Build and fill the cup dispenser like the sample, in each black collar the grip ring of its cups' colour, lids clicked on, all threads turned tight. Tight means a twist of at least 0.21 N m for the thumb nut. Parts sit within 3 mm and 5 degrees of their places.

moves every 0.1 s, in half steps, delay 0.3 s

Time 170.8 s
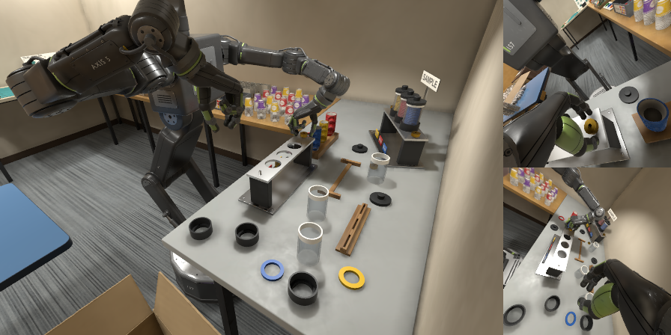C531 R481550383500600501580500560018t515530624i524563625m506563625r490540566l479539560e395526381 L544604481500600501596500473040t515481625i524426625m507426625r490460564l479461559e542548542

L500498503500394500500
L498496501497394500500e492496597
L498496501497396500500
L498496504497404500500
L498498504497414500500
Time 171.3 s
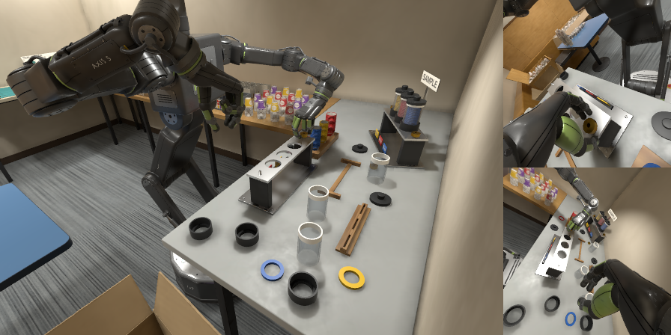C531 R481550383500600501580500560018t515530624i524563625m506563625r490540566l479539560e395527381 L544604481500600501577499564040t515481625i524426625m507426625r490460566l479461559e542549568

L498498501498422501500
L498498501500426500500
L497498503500426500500
L498498501500424500500
L498498501498420501500
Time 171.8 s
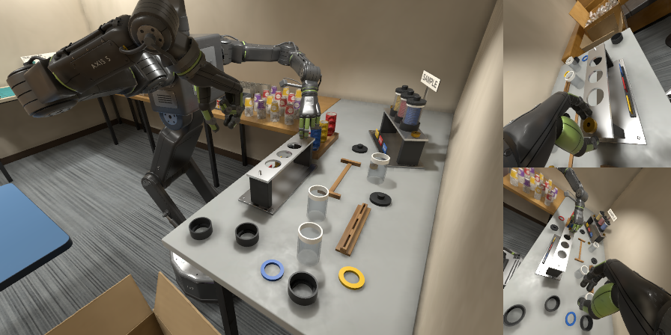C531 R481550383500600501580500560018t515530624i524563625m506563625r490540566l479539560e395527381 L544604481500600501504499600040t515481625i524426625m507426625r490460566l479461559e539545580

L498498501500412500500
L501498502500402500500
L500498500499396498500
L500498500499394498500
L498498501502398499500e503528401
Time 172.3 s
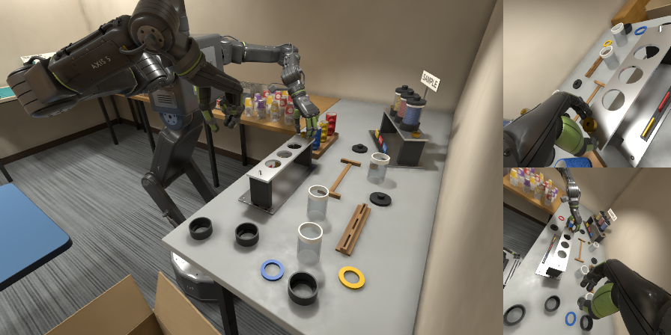C531 R481550383500600501580500560018t515530624i524563625m506563625r490540566l479539560e395527381 L543604481499600501434499576040t515481625i524426625m507426625r490460566l479461559e540550575

L498500504503402500500e500516403
L498500504503428500500e502492428
L500498503502464499500e504480461
hold
Le503484495
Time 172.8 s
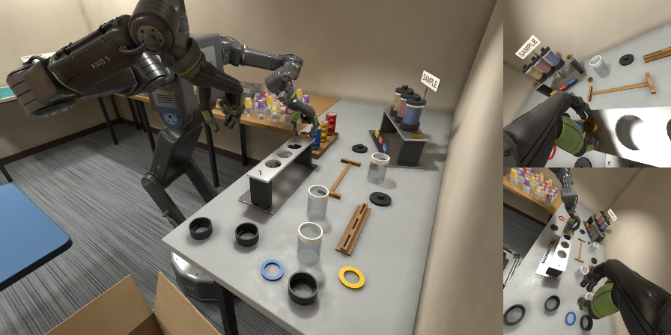C531 R481550383500600501580500560018t515530624i524563625m506563625r490540566l479539560e395526381 L543603481500600499400500500040t515481625i524426625m507426625r490460566l479461559e541556556

hold
hold
hold
hold
hold
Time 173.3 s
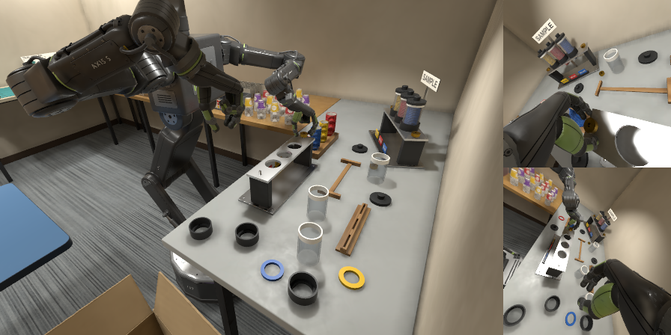C531 R481550383500600500580500560018t515530624i524563625m506563625r490540566l479539560e395526381 L544603481500600500401500484040t515481625i524426625m507426625r490460566l479461559e542552551

L498498501t500494500i499505500m500504500e502490496
Le503484495
L498498501t500494500i500505500m500504500
L498500501500506500500t500495500i500505500m500504500
L500498503498538501500t500495500i500505500m500504500e506472532
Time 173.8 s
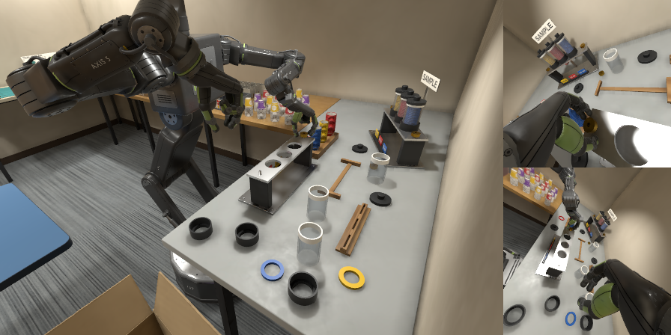C531 R481550383500600501580500560018t515530624i524563625m506563625r490540566l479539560e395526381 L544603481500600500401500484035t515478625i524428625m507428625r490460566l479461559e542551550

L500498503498572501500t500495500i500505500m500505500
L499498506500594500500t500498499i500501500m499500500
L499498506500602500500t500491497i500502499m500503499r500500499l500500499
L500498503500604500500t500483495i499506498m500506498r500500497l500500497
L501498502500606500500t500479494i499509497m500509497l501500497
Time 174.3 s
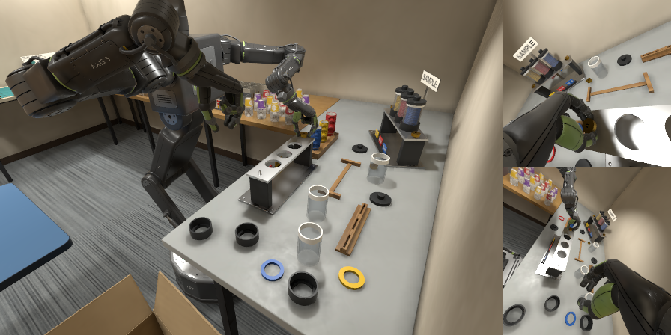C531 R481550383500600501580500560018t515530624i524563625m506563625r490540566l479539560e395526381 L544604481500600500405500530024t516473625i524435626m506433625r490460566l479461559e543545562

L501496502498600501500t500481494r500500497
L500496500498590501500t500480494i499510498r500500497l501499498e496456529
Re502502499 L500496500497578500500m500509497l501499498e499448506
L503494500497570500500r500500497l500500498
L503496500497564500500i498509497l500500498
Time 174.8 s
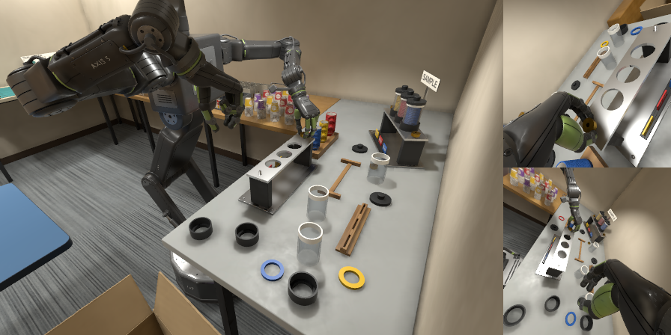C531 R481550383500600501580500560018t515530624i524563625m506563625r490540566l479539560e395527381 L543604481499600502466498594022t516471624i524435625m506433625r490460562l479460556e541538578

L502496499498564501500r500499497l500500498
L500496500498568501500
L500496500498574501500r500499498l500499498
L500496500500586500500e511526444
Re497494503 L499496498500598500500
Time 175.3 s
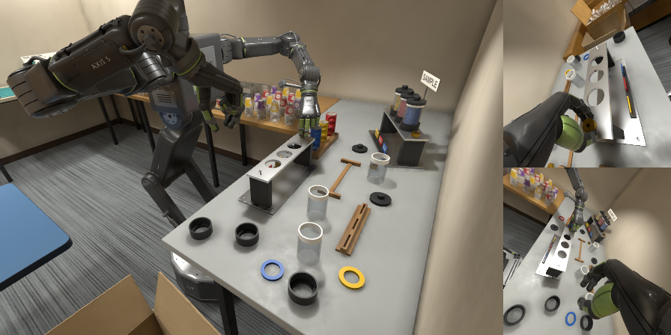C531 R481550383500600500580500560018t515530624i524563625m506563625r490540566l479539560e395527381 L543604481500600501528499596022t517471624i524435625m506434625r490459558l479460553e541537576

L499496498500604500500t498480493r500499499l500499499
L497496497498608501500
L496496498501608502500e497506393
L496496498501608502500
L495496497500608500500e487492397
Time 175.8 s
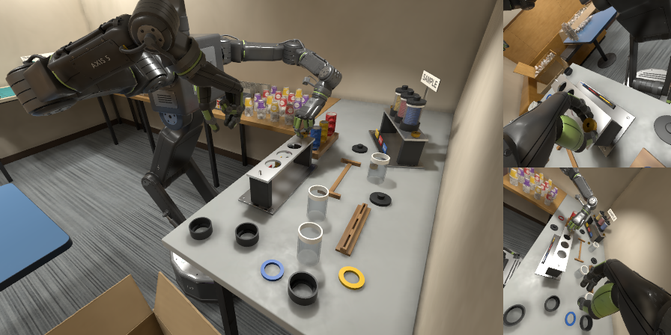C531 R481550383500600500580500560018t515530624i524563625m506563625r490540566l479539560e395526381 L544604481500600500592500538022t517471624i524435625m507434625r490458556l478458551e544543557

L493496498500596500500
R497496503 L494494499502560499500
hold
hold
Lt497482494r499499499
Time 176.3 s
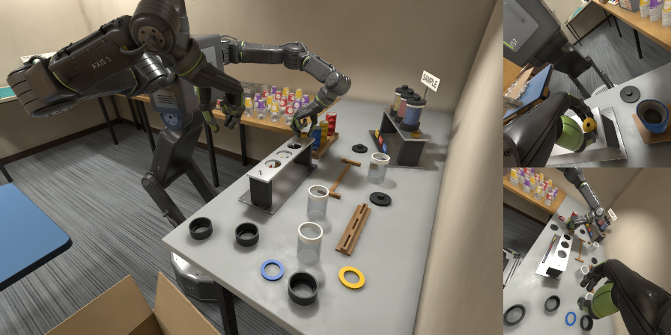C531 R481550383500600501580500560018t515530624i524563625m506563625r490540566l479539560e394526381 L544604481500600500590500457022t517471624i524435625m507434625r490458556l478458551e542542536

Lt498491498i499504499m500504499r500499500
Lt500501500i500499500m500499500r500501500
Lt500502500i500497500m500498500r500501500
L494496499t500504500i500496500m500496500
Lt499508500i500492500m500492500r500501502l500501502
Lt498508500i500494500m500494500r500501506l500501503
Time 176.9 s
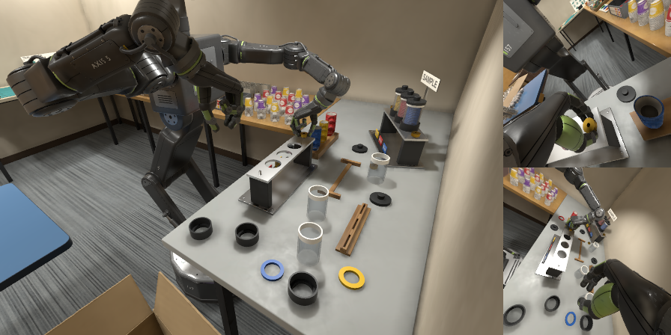C531 R481550383500600500580500560018t515530624i524563625m506563625r490540566l479539560e394526381 L544604481500600500590500456025t517473625i524433625m507433626r490458556l478458551e541542535

Lt498505500l501502506
Lt499501500l500501504
L498498504500472500500r500500502
L500498503500430500500r500500502l500500502e510506549
L501498504500404500500r500500502
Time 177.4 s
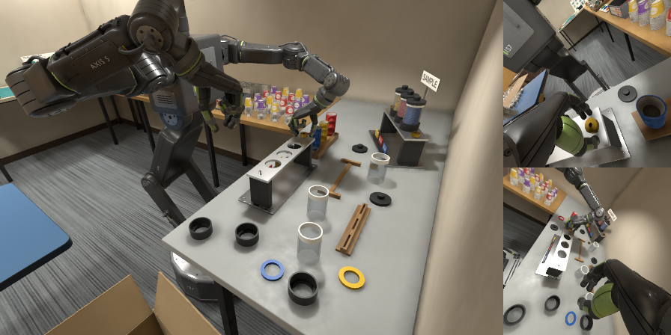C531 R481550383500600501580500560018t515530624i524563625m506563625r490540566l479539560e394526381 L544604481500600500590500456040t515481625i524426625m507426625r490459561l478460555e541542535

L499498506498396501500r500500502e511502592
L498500504498394501500r500500502l501500502
L500496503498396501500r500500502e501494592
L498496501498394501500
L500498503500394500500l500501501
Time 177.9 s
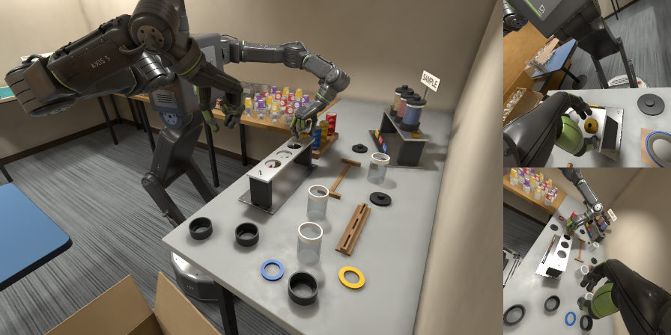C531 R481550383500600501580500560018t515530624i524563625m506563625r490540566l479539560e394526381 L544604481500600500596500527040t515481625i524426625m507426625r490459564l478460558e544543556

L498498501497406500500e489470569
L498496501497422500500e493456542
L498496501498432501500
L498498501500436500500
L497498503500442500500e497454500
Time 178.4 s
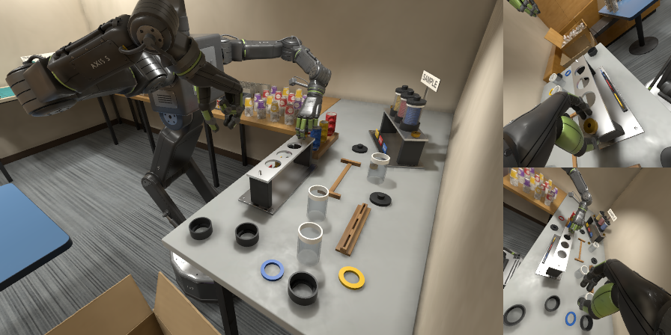C531 R481550383500600501580500560018t515530624i524563625m506563625r490540566l479539560e394526381 L544604481500600500537500593040t515481625i524426625m507426625r490459566l479461560e542536575

L497498503498446501500
L497498503500444500500
L498498504500438500500
L501498502500432500500
L501498502500422500500e508524470
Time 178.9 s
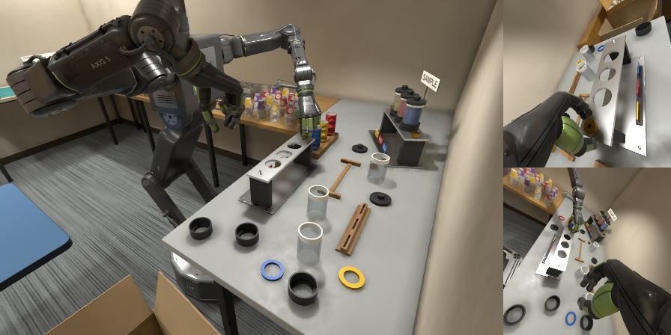C531 R481550383500600501580500560018t515530624i524563625m506563625r490540566l479539560e395526381 L543604481500600500482499598040t515481625i524426625m507426625r490459566l478461560e541528576

L500498500500408500500
L500498500499398498500e514524426
L498500501499394498500e511520407
L498498501500398500500
L497500503501402502500
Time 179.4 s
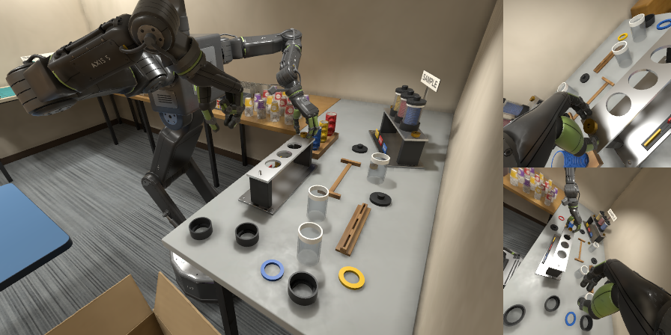C531 R481550383500600500580500560018t515530624i524563625m506563625r490540566l479539560e394526381 L544604481499600500421499561040t515481625i524426625m507426625r490459566l478461560e543534566

L498498504501426502500e496518433
L498500504503464500500
hold
L498498504500500500500
L498498504
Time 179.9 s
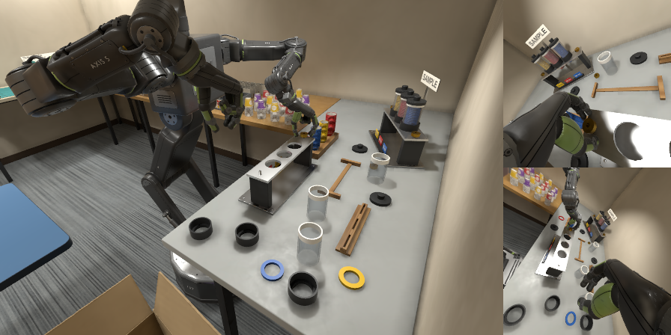C531 R481550383500600501580500560018t515530624i524563625m506563625r490540566l479539560e395526381 L544604481500600499401500488040t515481625i524426625m507426625r490459566l478461560e544539549

hold
Lt500494500i500505500m500505500
hold
Li500505500m500505500
Lt500495500i500505500m500505500
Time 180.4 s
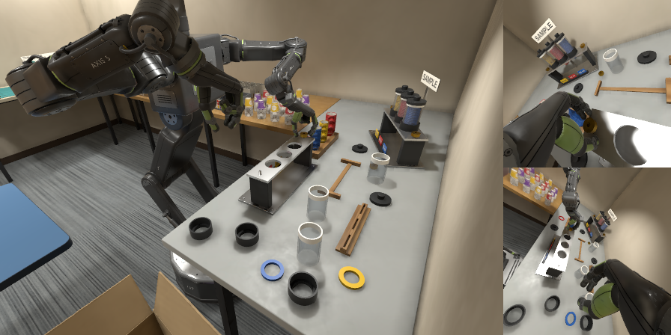C531 R481550383500600500580500560018t515530624i524563625m506563625r490540566l479539560e395526381 L543604481500600500401500484040t515481625i524426625m507426625r490459566l478461560e544539548

Lt500495500i500505500m500506500
Lt500495500i500505500m500501500
Lt500499500i499501500m500502499
Lt500492498i499504499m499505498r500500499l500500499
Lt501485495i499507498m499509497r500500497l501500497
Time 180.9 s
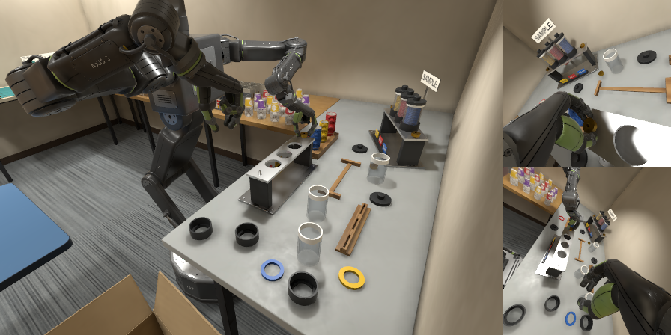C531 R481550383500600501580500560018t515530624i524563625m506563625r490540566l479539560e395526381 L544604481500600500401500484024t515473625i524434626m507432626r490459566l478461560e544539548

Lt501480493i499510497m499512496
L500498503500520500500r500500497l501499497
L500498503500556500500t501481494i498511497m500512496r500500497l501499497e503484544
L500498503500584500500
L500498503498600501500m500511496r500500497l500500498e497476591
L500498503498606501500i499509497r500500497l500500498
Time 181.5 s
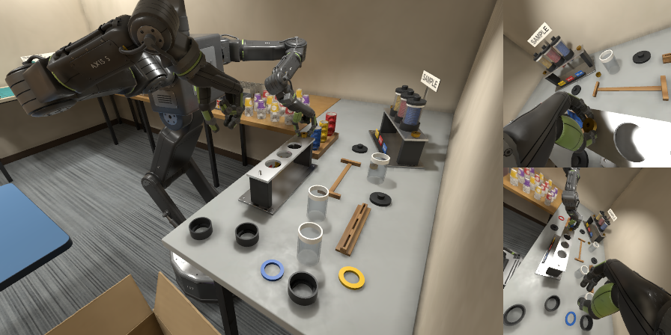C531 R481550383500600501580500560018t515530624i524563625m506563625r490540566l479539560e395526381 L543604481500600501400500503021t516471624i524435625m506433626r490460562l479460556e544537552

L500496503499606498500e488478586
L501496502499596498500r500499497l500499498
L500498500498582501500e491464533
L500496500498572501500
L500496500498562501500e496460495
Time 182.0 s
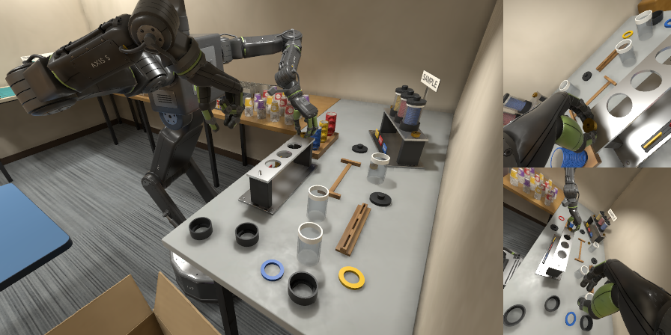C531 R481550383500600500580500560018t515530624i524563625m506563625r490540566l479539560e394526381 L543604481500600501443499582022t516471624i524436625m506434625r491459558l479460553e542531574

L500496500497556500500r499499499l500499499
L502496499499552498500e502506496
L502496499499552498500
L502496499500558500500
L500496500498564501500
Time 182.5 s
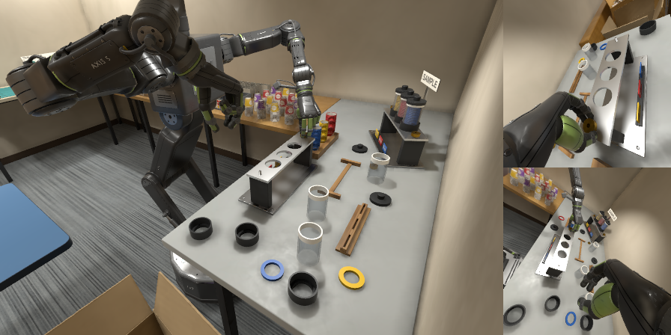C531 R481550383500600501580500560018t515530624i524563625m506563625r490540566l479539560e395526381 L543604481500600501493499600022t516472624i524436625m506434625r490458556l478459551e541524575

L499496498498572501500t498479494m500508497r500499500
L499498498500586500500
L499496498500600500500
L497496500500608500500e508524410
L496498498500606500500
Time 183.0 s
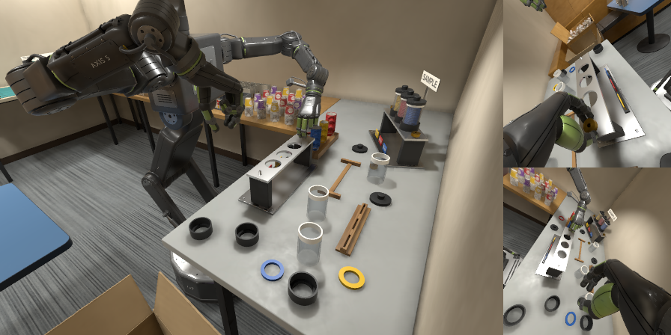C531 R481550383500600500580500560018t515530624i524563625m506563625r490540566l479539560e394526381 L544604481500600500557499582021t517472625i524435625m506435625r490457556l478458551e543537570

L496496498501606502500e497506393
L496496498501608502500t497480493
L494498499500608500500e485496401
L493496498502594499500
L493496498503554500500
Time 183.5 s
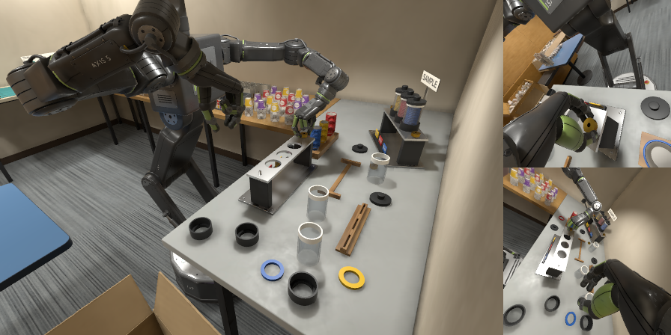C531 R481550383500600500580500560018t515530624i524563625m506563625r490540566l479539560e395526381 L544604481500600500600500508021t517471625i524435625m506434625r490457556l478458551e544540551

hold
L493496501501504502500
hold
hold
Lt499487496i498506498m500506498
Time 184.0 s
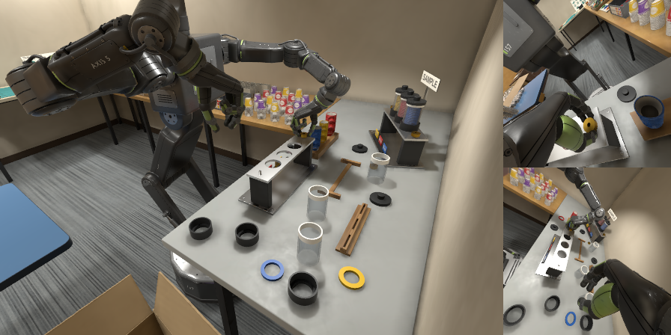C531 R481550383500600500580500560018t515530624i524563625m506563625r490540566l479539560e394526381 L544604481500600500590500456021t516471624i525435625m506434625r490457556l478458551e541540535

Lt500497500i500502500m500502500
Lt500502500i500498500m500498500
L494496499500500500500t500503500i500496500m500496500
Lt499506500i500493500m500493500r500500501l500500501
Lt499508499i499491500m500493500r500501502l500500503
Li499495500r500502506l500501503
Lt499503500r500501504l501502505
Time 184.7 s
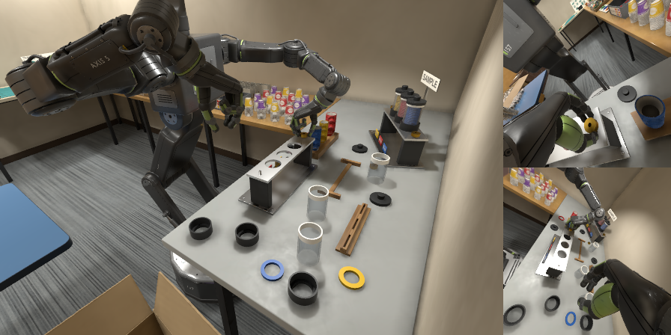C531 R481550383500600501580500560018t515530624i524563625m506563625r490540566l479539560e394526381 L544604481500600500590500456028t516475625i525432625m506431626r490457556l478458551e541539535

Ll500501503
Lr500500502
L498498504500488500500t500499500l500500502
L498498504500448500500r500500502
L500500503500412500500r500500502e514504564
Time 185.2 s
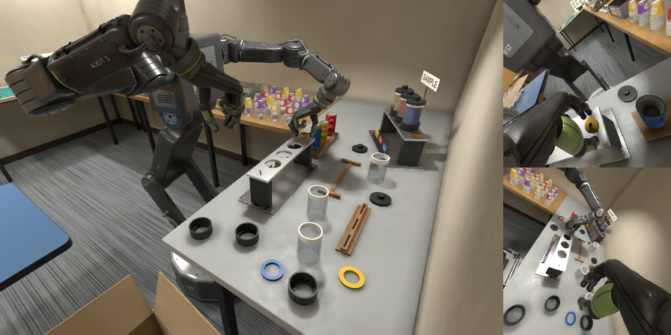C531 R481550383500600501580500560018t515530624i524563625m506563625r490540566l479539560e394526381 L544604481500600500590500456041t515481624i524425625m506426626r490459561l478460556e541540535

L501498504500396500500r500500502l501500501
L501496504500394500500r500500502
L500496503498392501500e504496598
L500498503497394500500r500501501l500501501
L500496503499394498500r500501501e493474589
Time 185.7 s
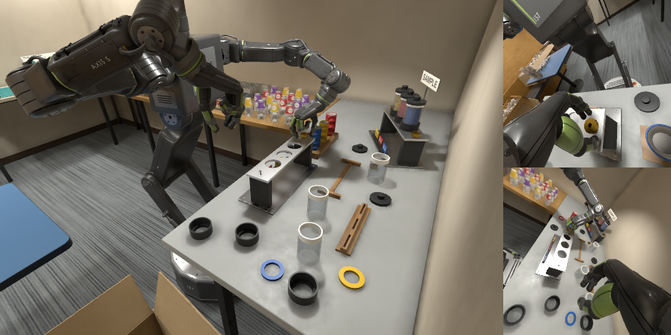C531 R481550383500600501580500560018t515530624i524563625m506563625r490540566l479539560e395526381 L544604481500600501598500518040t515480624i524425625m506425626r490459564l478460558e544541553

L498498501497398500500
L497496503497416500500
L498496501498430501500e494448521
L498498501498436501500
L498496501498442501500
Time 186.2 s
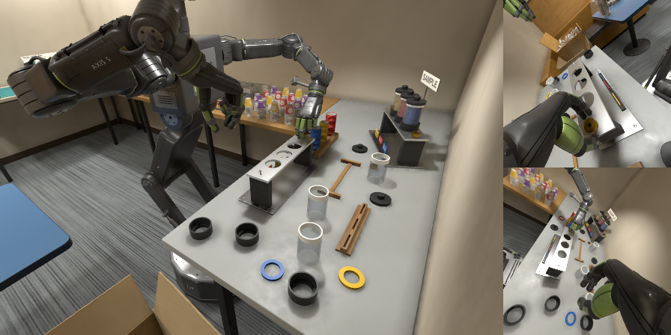C531 R481550383500600501580500560018t515530624i524563625m506563625r490540566l479539560e395527381 L544604481500600501541499591040t515480624i524426625m506425626r490460566l478461559e542534574

L497500503500448500500e497478500
L497498503500448500500
L497498503500442500500
L500498503500436500500
L501498502500430500500
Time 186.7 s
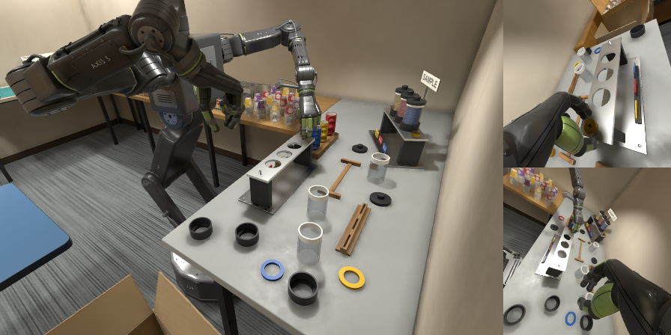C531 R481550383500600501580500560018t515530624i524563625m506563625r490540566l479539560e394526381 L543604481500600501488499599040t515480624i524426625m506425626r490460566l478461559e541524575

L501498502500416500500
L500498500499404498500e513524440
L498498501499396498500
L498498501500394500500e509520407
L498498501500398500500
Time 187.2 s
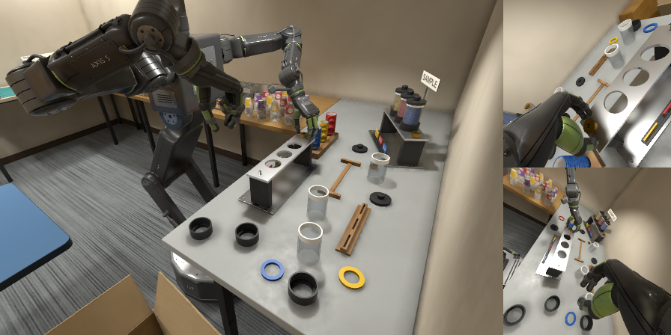C531 R481550383500600500580500560018t515530624i524563625m506563625r490540566l479539560e394526381 L543604481499600501428499570040t515480624i524426625m506425626r490460566l478461559e543531568

L497498503500410500500e498516416
L498500504501442502500
L498500504503478500500
hold
L498498504500500500500
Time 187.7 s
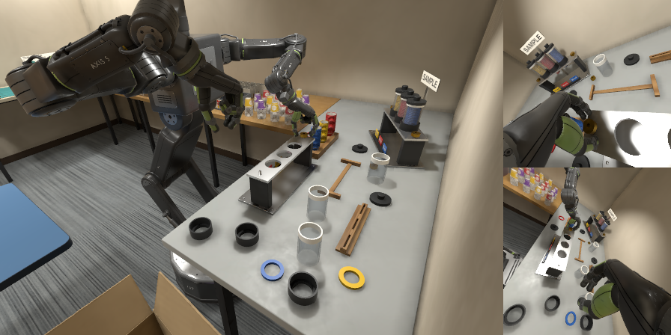C531 R481550383500600501580500560018t515530624i524563625m506563625r490540566l479539560e395526381 L543603481500600499401500489040t515480624i524426625m506425626r490460566l478461559e544536548

Lt500495500i500504500m500505500
Lm500506500
Lt500495500i500504500
Lt500496500i500504500m500506500
Lt500496500i500504500m500506500
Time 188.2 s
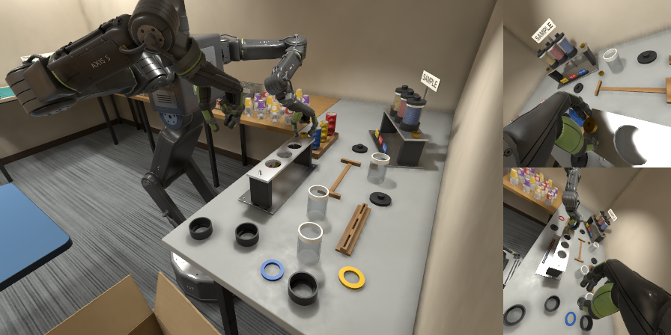C531 R481550383500600500580500560018t515530624i524563625m506563625r490540566l479539560e395526381 L543604481500600500401500484036t515478625i524427625m506428626r490460566l478461559e544536547

Lt500496500i500504500m500501499
Lt500495500i500504500
Lt499500500i500505500
Lt500496499i500501500m500504499
Lt501489497i499505499m500508498r500500498l501499498
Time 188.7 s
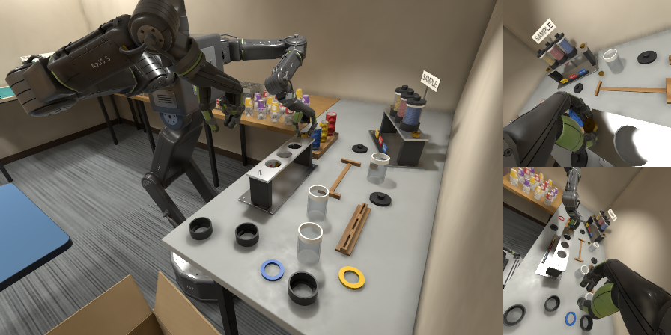C531 R481550383500600501580500560018t515530624i524563625m506563625r490540566l479539560e395526381 L544603481500600500401500484025t515473625i524433625m506432626r490460566l478461559e544536547

L500500503500504500500t501486496i499506498m500509498r500500497
L500500503500534500500l501499497
L500498503500570500500t501486496i499507498m500509498r500500497
L500498503498592501500t501485496m500509497r500500497l500500498e501476582
L501498502498602501500l500500498
L501498502499606498500r500500497l500500498
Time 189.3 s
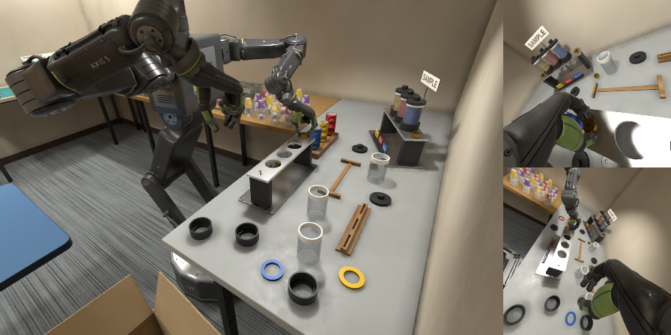C531 R481550383500600501580500560018t515530624i524563625m506563625r490540566l479539560e395526381 L543604481500600501400500510022t515471624i524435625m506433625r490460563l479460557e544535554

L500498500499604498500t501482495i499507498l500499498e488478573
L500498500500592500500t501480494i499508498m500509497r500499497l500499498
L500498500498576501500t501479493l500499498e491462518
L500498500498568501500r500499498l500499498
L499496498497560500500r500499498
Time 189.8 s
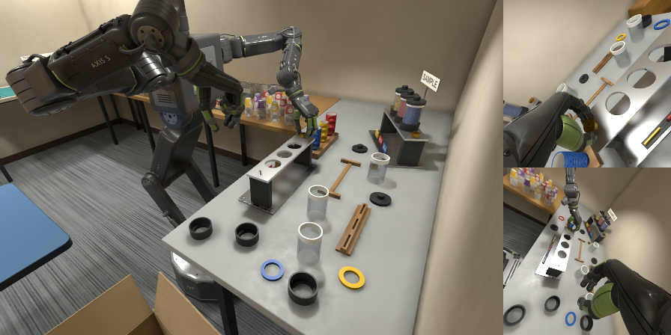C531 R481550383500600501580500560018t515530624i524563625m506563625r490540566l479539560e395526381 L543604481500600501448499586022t516472625i524435625m506434625r490460559l479459553e542528574

L499496498497550500500
L502498499499546498500e503516500
L502498499500550500500r499499499
L499498498500558500500
L499498498498564501500
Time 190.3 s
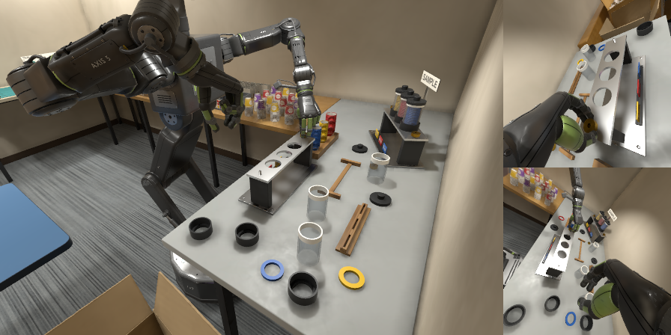C531 R481550383500600500580500560018t515530624i524563625m506563625r490540566l479539560e395526381 L544604481500600501499499600021t517472625i524436625m507435625r490458556l478458551e541523574

L499498498498572501500
L497498500501588502500e511542447
L497498500501600502500t498480493i498509497r500499500
L496498498500606500500e509524407
L496498498500608500500
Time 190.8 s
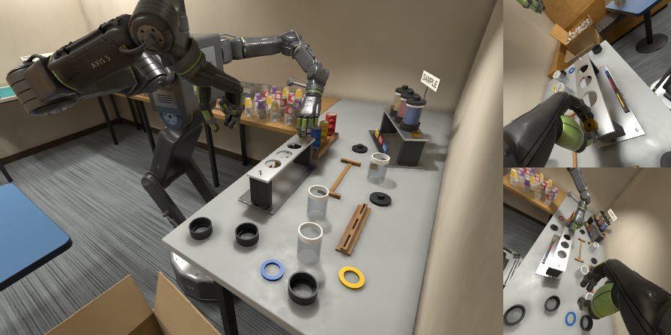C531 R481550383500600500580500560018t515530624i524563625m506563625r490540566l479539560e395526381 L544604481500600500551500586021t518471624i524435625m507435625r490458556l478458551e542534572

L494498499501608502500e496508392
L494498499501606502500
L494498499502608499500
L494496499502592499500t497480494e483496423
L494496499503550500500
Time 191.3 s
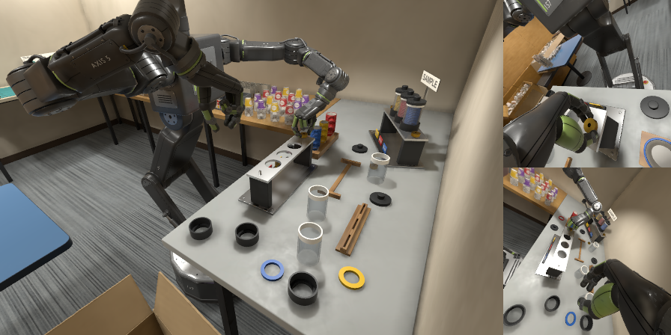C531 R481550383500600500580500560018t515530624i524563625m506563625r490540566l479539560e395526381 L544604481500600499600500506021t517471624i524435625m507435625r490457556l478458551e544539550

hold
hold
hold
Lt498488496i499505498m500505498
Lt500498500i500501500m500501500
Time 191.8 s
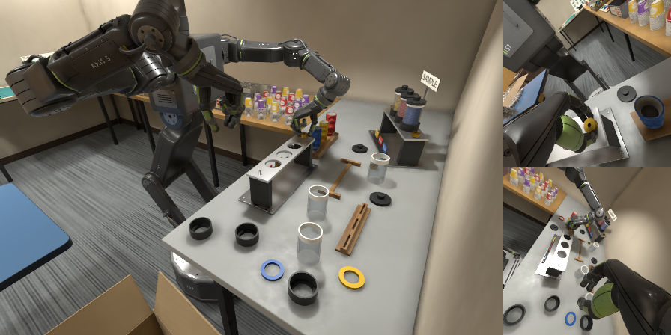C531 R481550383500600500580500560018t515530624i524563625m506563625r490540566l479539560e394526381 L544604481500600500590500456021t517471624i524435625m507435625r490457556l478458551e541539535

Lt500502500i500498500m500498500
Lt500504500i500496500m500497500
Lt499508500i500492500m500492500r500501501l500501501
Lt499508500i500491500m500493500r500500503l500500503
Lt499505500i500496500r500501504l501502505
Lt499502500r500503504l500501503
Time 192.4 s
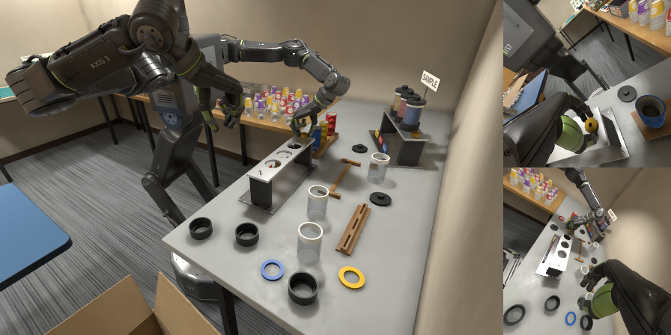C531 R481550383500600501580500560018t515530624i524563625m506563625r490540566l479539560e394526381 L544604481500600500590500456030t517476624i524430625m507430626r490457556l478458551e541539534

L498498504500484500500t499500500r500502506l501502504
L498498504500444500500e509504539
L501498504498410501500l501501503
L501498504498396501500r500500502e513498591
L499498506500394500500l500500501
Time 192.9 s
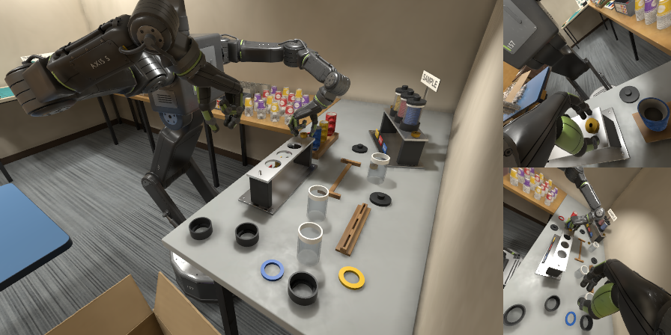C531 R481550383500600501580500560018t515530624i524563625m506563625r490540566l479539560e394526381 L543604481500600501596500472040t515481625i524426625m507426626r490460564l478461557e542539538

L500498503500394500500l500500501
L498498501498394501500e497486596
L498496501497394500500
L500496503497400500500
L497496503497416500500e490460550
